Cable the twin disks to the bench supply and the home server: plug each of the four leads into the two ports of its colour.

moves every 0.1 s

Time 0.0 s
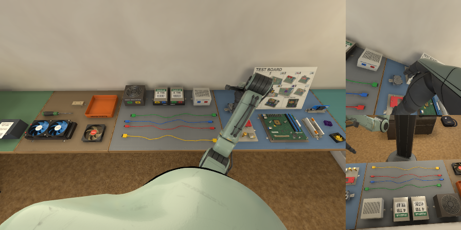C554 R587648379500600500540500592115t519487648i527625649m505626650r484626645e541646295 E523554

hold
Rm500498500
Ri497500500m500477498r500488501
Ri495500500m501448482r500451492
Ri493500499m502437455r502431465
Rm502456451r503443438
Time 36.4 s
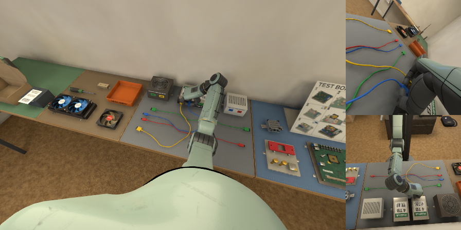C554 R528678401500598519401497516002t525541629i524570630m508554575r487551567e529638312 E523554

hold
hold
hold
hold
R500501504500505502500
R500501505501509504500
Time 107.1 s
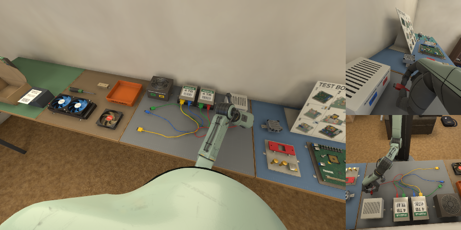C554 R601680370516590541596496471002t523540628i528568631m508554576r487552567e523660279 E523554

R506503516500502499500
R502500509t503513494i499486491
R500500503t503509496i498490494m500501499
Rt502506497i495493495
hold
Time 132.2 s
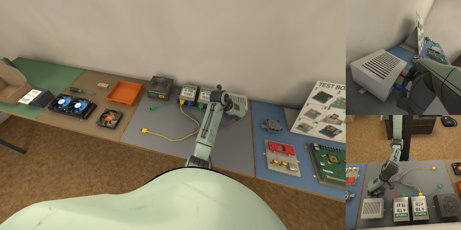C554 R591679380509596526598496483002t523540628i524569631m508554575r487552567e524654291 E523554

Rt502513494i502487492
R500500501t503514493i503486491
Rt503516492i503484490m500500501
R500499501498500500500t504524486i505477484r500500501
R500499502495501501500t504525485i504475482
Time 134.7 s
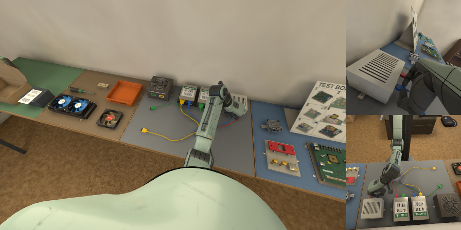C554 R591678381509597522596497471002t521541629i524569632m508554576r487552568e525650298 E523554

R502501505499491496500
hold
R501500504500498499500
R500500504500499499500
hold
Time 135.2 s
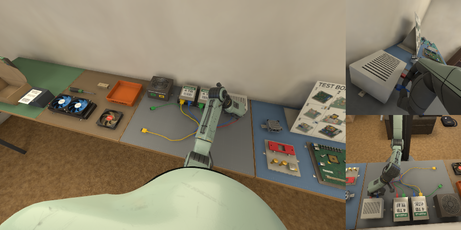C554 R592678381511597521597493478002t521541629i524569632m508554576r487552568e525652295 E523554

R500501504501501500500
R499501505503506502500
R498502506504511503500
R499501506503508502500
hold
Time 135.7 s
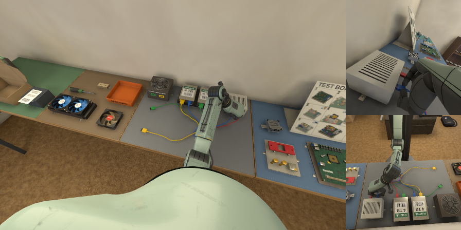C554 R591678381511596525594497467001t521541629i524569632m508554576r487552568e525651297 E523554

hold
R501500506497497499500
R502499506494494498500
R502499506495495498500
hold
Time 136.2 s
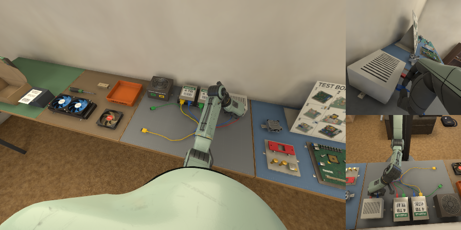C554 R592678381512597519596494473001t521541629i524569632m508554576r487552568e525650298 E523554

hold
R500501506502505502500
R499502507505510503500
R499501507504508502500
hold
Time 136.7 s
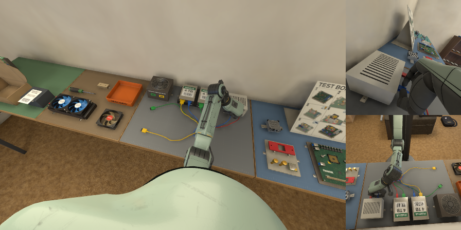C554 R591678382511597523593498463002t522541629i524569632m508554576r487552568e525649299 E523554

hold
hold
hold
R501501504499497499500
R502501506499495498500
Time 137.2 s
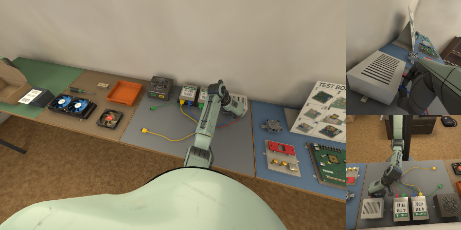C554 R591678383511597522594497466002t522541629i524569632m508554576r487552568e525649300 E523554

R502501505500496498500
hold
hold
hold
R501502504500496500500
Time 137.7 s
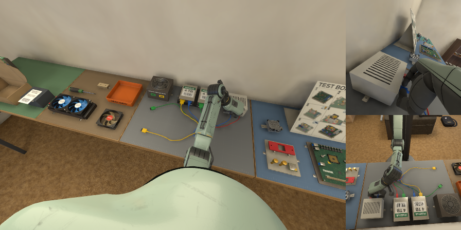C554 R592678384512597523595496469002t523541629i524569632m508554576r487552568e525649299 E523554

R502501506500493500500
R502501506500495500500
hold
R501502504
hold
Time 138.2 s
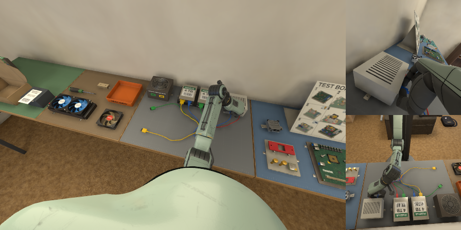C554 R592678385511597523596496474002t523541629i524569632m508554576r487552568e526650299 E523554

Rt506526485i506475482
R501502503500498500500t506523486i506477484
R500503502500497500500t506521488i505479486
R500503501500497500500t505520489i504480487
R500503500500497500500t505519490i504481488
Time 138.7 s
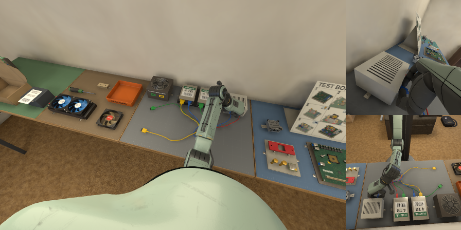C554 R592678384510597524597496478002t524540629i525569632m508554576r487552568e525650297 E523554

Rt504518490i504482488
R500503500499498500500t503518491
Ri503483489
Rt504517491
Rt503517491
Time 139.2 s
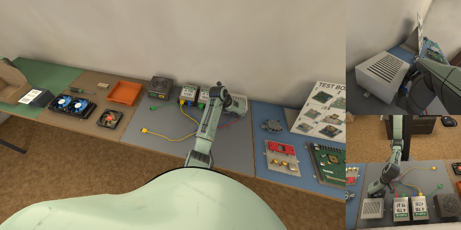C554 R592678384509597524598495480002t525540629i526568631m508554576r487552568e525651296 E523554

hold
R500502501500500500500
R499502500t502517492
R499502498
hold
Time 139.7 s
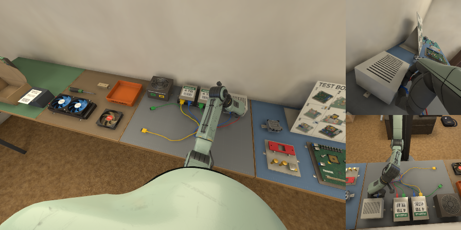C554 R592678383510597524598496479002t525540629i526568632m508554576r487552568e525651296 E523554

R499502498
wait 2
R499502501t502523487i503478485
R500502503500501500500t502524486i503477484
R501502504500503500500
R501502505500503500500
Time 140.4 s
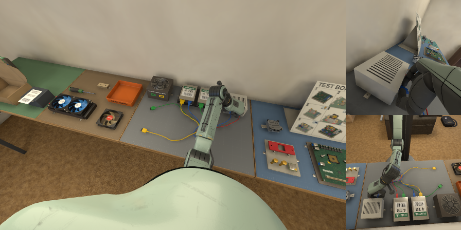C554 R592678384510597524597496476002t524540629i525569632m508554576r487552568e525650298 E523554

R501502506500502500500
hold
R501502504500499500500
R500503502500498500500
R500503501500498500500
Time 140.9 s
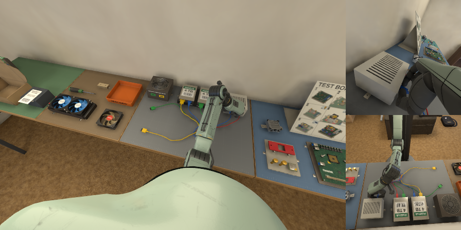C554 R592678384510597524597496477002t524540629i525569632m508554576r487552568e525650297 E523554

R500503500499498500500
hold
hold
Rt503519489i504482488
Rt501507497i501493497
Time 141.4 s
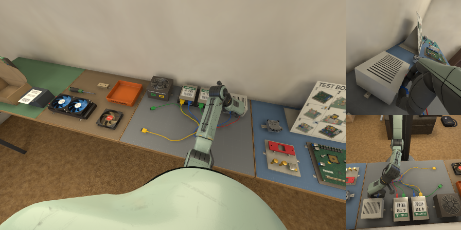C554 R592678384510597523597496478002t524540629i524569632m508554576r487552568e525651297 E523554

R500503501500500500500t501500500i501500500
Rt500499500i500501500
hold
Rt500498500i500502500
Rt500496500i500504500
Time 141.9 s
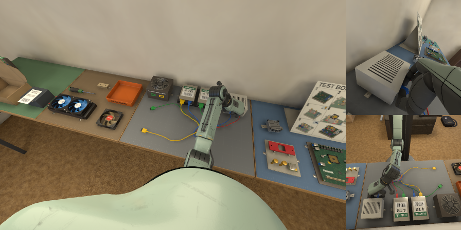C554 R592678384510597523597496478005t524539629i525570631m508554576r487552568e525651297 E523554

Rt499492500i499509500m500499504r500499503
Rt499491501i498513499m500500507r500499506
Rt499492501m500500507r500499506
Rt499497499i499508499m500500507r500499506
Rt499500499i499503500m500499506r500498505
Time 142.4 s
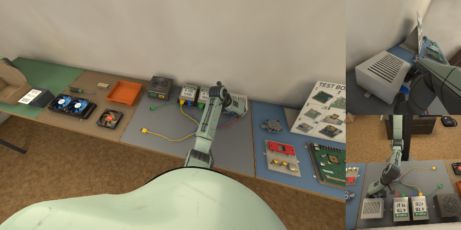C554 R592678384510597523597496478021t523529629i523585630m508553586r487550576e525651297 E523554

Ri500499500m500499505r500498505
Rr500499503
hold
R500499500
R500497499
R499490495
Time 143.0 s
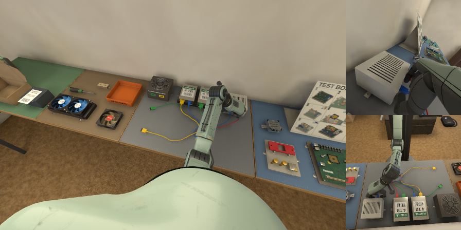C554 R592678384510597523597496478019t522529629i523583630m508553589r487548580e525651297 E523554

R499483488
R502479472500501500500
R505478457501502500500
R508482445
R510488439502501500500
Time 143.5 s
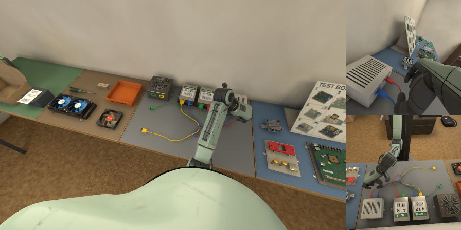C554 R593667366510596525597496476019t522529629i523583630m508553589r487548580e524656287 E523554

R511493437502500499500
R512494437502499499500
R513495437502499500500
R513495436502499500500
R512495436502499499500
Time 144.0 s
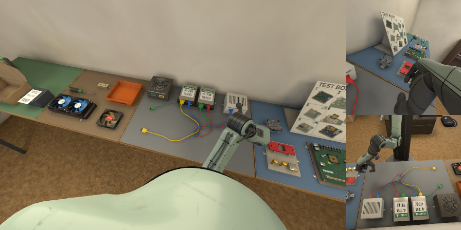C554 R599664331511595530597496478019t522529629i523583630m508553589r487548580e520665264 E523554

R512495437502499499500
R511495441502499499500
R510495445502500499500
R510496448502500500500
R510496451501499500500
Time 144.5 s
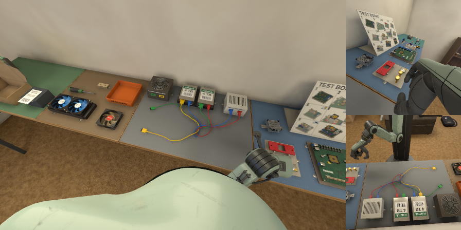C554 R605661299511593535598496480019t522529629i523583630m508553589r487548580e513668248 E523554

R509496454501499499500
R509496455501500499500
R509496455501500499500
R508497454501500500500
R509498453501501500500
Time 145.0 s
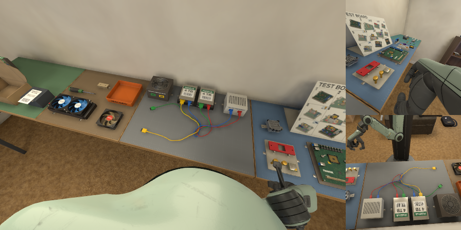C554 R609659274511592538598496481019t522529629i523583630m508553589r487548580e510668244 E523554

R510497451500502500500
R508499455497508501500
R506503462492515502500
R504504474491515502500
R503503485493512502500
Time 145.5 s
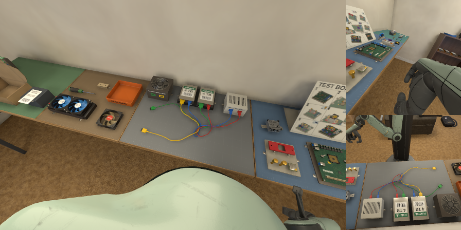C554 R613659251515594530594496465019t522529629i523583630m508553589r487548580e513668243 E523554

R501502493496507501500
hold
hold
hold
hold
hold
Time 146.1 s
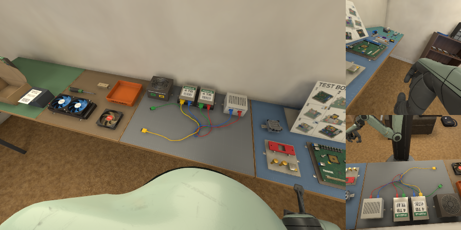C554 R613659249516595525591495460019t522529629i523583630m508553589r487548580e513668243 E523554

B500500503
R500500500 B500500508
B500500514
B500500519
B500500524
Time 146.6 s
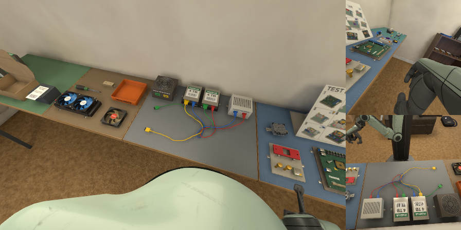C554 R613660249516595526591495460019t522529629i523583630m508553589r487548580e514668243 E523554

B500500528
R500500501 B500500533
B500500537
B500500542
B500500546
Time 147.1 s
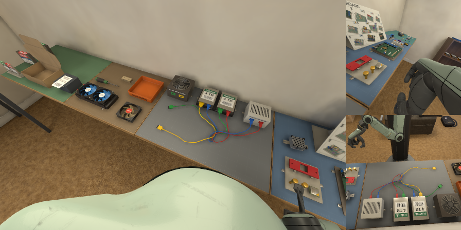C554 R613660249516595525591495460019t522529629i523583630m508553589r487548580e514668243 E523554

B500500549
B500500552
B500500556
B501500559
B501500561
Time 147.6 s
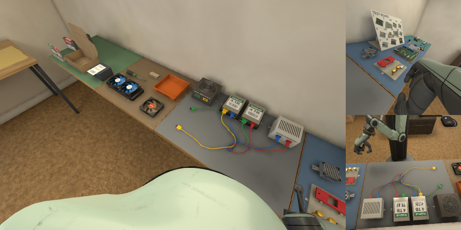C554 R613660249516595525591495460019t522529629i523583630m508553589r487548580e514668243 E523554

B500500563
B500500566
R499500500 B500500567
B500500568
B500500569
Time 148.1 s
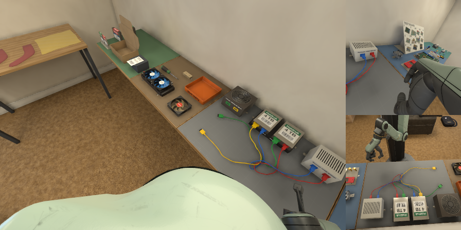C554 R613660249516595525591495460019t522529629i523583630m508553589r487548580e514668243 E523554

B501500569
B501500569
B500500570
B500500569
B500500568
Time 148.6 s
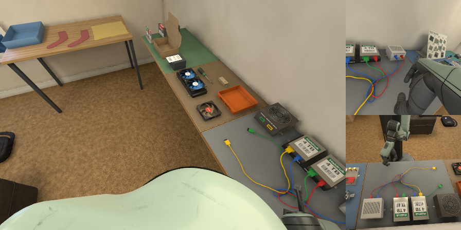C554 R613660249516595525591495460019t522529629i523583630m508553589r487548580e514668243 E523554

B500500566
B500500565
B500500562
B500500559
B501500557
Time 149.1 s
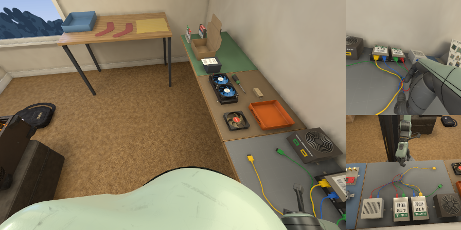C554 R613660249516595525591495460019t522529629i523583630m508553589r487548580e514668243 E523554

B501500554
B500500551
B500500547
B500500543
B500500539
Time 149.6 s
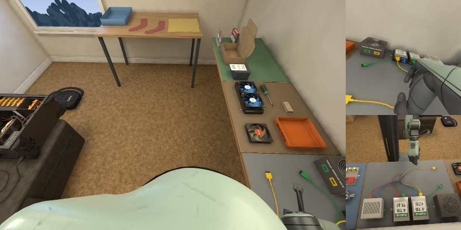C554 R613660249516595525591495460019t522529629i523583630m508553589r487548580e514668243 E523554

B500500535
R500500499 B500500530
B500500525
B500500521
B500500516
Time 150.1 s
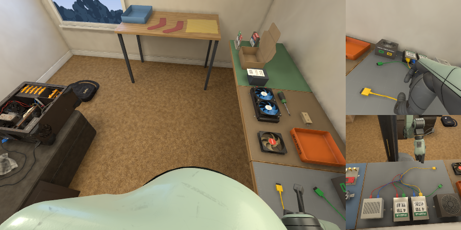C554 R613660249516595525591495460019t522529629i523583630m508553589r487548580e513668243 E523554

R501500500 B500500510
B500500505
B504500502
B514500500
R500500501 B528500500
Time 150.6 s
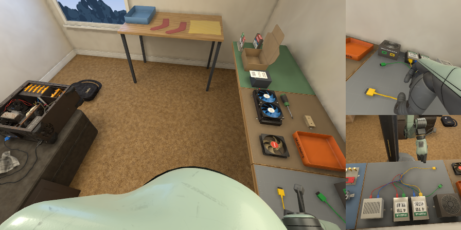C554 R614659250516595526591495460019t522529629i523583630m508553589r487548580e513668243 E523554

B540500501
B546500501
B546500501
B540500501
B529500501
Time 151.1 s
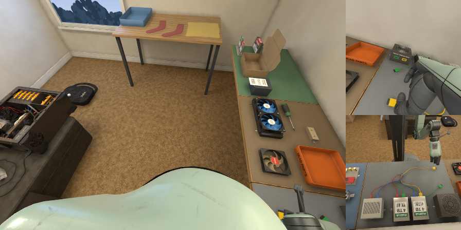C554 R613660249516595525591495460019t522529629i523583630m508553589r487548580e512668241 E523554

B514500501
R499499498500500500500
hold
hold
hold
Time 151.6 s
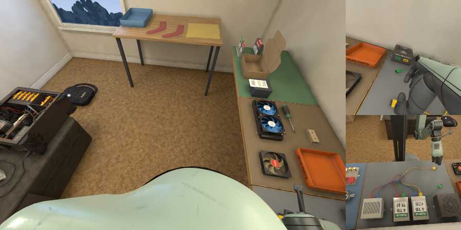C554 R613659249516595525591495460019t522529629i523583630m508553589r487548580e514668243 E523554

hold
hold
hold
hold
hold
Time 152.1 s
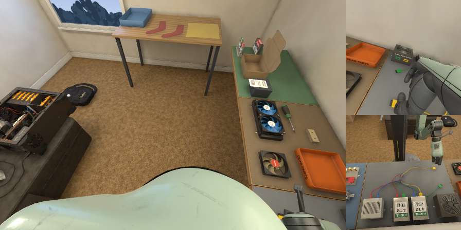C554 R613660249516595525591495460019t522529629i523583630m508553589r487548580e514668243 E523554

hold
E490500
E466500
E434500
E402500
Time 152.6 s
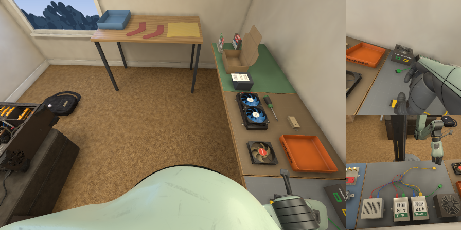C554 R609660269511595528597495476019t522529629i523583630m508553589r487548580e511668245 E513554

E376500
E361500
E357500
E367500
E388500
